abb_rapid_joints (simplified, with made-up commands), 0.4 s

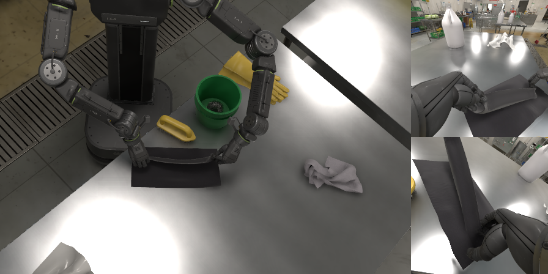R joints 64 11 -96 75 54 -51 51, 505 70 32, -26 3 -96, 86 46 -22, 42, tips 13 12 104, 18 67 106, 3 66 105, -11 66 102, -23 67 91. L joints 46 63 -58 76 113 -49 -2, 541 328 132, -20 -59 -78, -98 14 15, 0, tips 11 -46 102, 18 -40 105, 3 -41 106, -10 -38 102, -24 -40 92. Torso joints 791. Camera 1313 61 1811, -45 13 -89, 1 99 13
T_ROB_R: MoveAbsJ [64.0,10.8,-95.6,74.9,53.8,-51.2,50.6], v10, fine, tool0;
T_ROB_R: g_MoveTo 42.2;
T_ROB_R: Set_thumb [12.6,12.0,104.5];
T_ROB_R: Set_index [17.5,67.2,105.5];
T_ROB_R: Set_middle [3.4,66.4,105.0];
T_ROB_R: Set_ring [-10.6,66.4,102.1];
T_ROB_R: Set_little [-23.2,67.0,91.5];
T_ROB_L: MoveAbsJ [45.8,63.2,-58.1,76.4,113.1,-48.7,-2.1], v10, fine, tool0;
T_ROB_L: g_MoveTo 0.0;
T_ROB_L: Set_thumb [11.4,-46.1,102.2];
T_ROB_L: Set_index [18.4,-39.6,104.6];
T_ROB_L: Set_middle [2.6,-41.0,105.6];
T_ROB_L: Set_ring [-10.4,-37.8,102.4];
T_ROB_L: Set_little [-23.6,-39.8,91.5];
Set_torso [791.3];

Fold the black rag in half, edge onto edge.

T_ROB_R: MoveAbsJ [64.4,14.2,-96.7,78.6,51.2,-52.0,56.4], v60, fine, tool0;
T_ROB_R: g_MoveTo 31.3;
T_ROB_R: Set_thumb [12.8,21.1,103.4];
T_ROB_R: Set_index [17.5,60.5,104.5];
T_ROB_R: Set_middle [3.4,62.4,105.0];
T_ROB_R: Set_ring [-10.6,59.7,102.1];
T_ROB_R: Set_little [-23.2,62.0,91.5];
T_ROB_L: MoveAbsJ [45.8,63.2,-58.1,76.4,113.1,-48.7,-2.0], v10, fine, tool0;
T_ROB_L: Set_thumb [18.5,-78.1,79.3];
T_ROB_L: Set_index [14.7,-17.3,91.6];
T_ROB_L: Set_middle [4.9,-28.5,98.4];
T_ROB_L: Set_little [-23.5,-39.7,91.5];
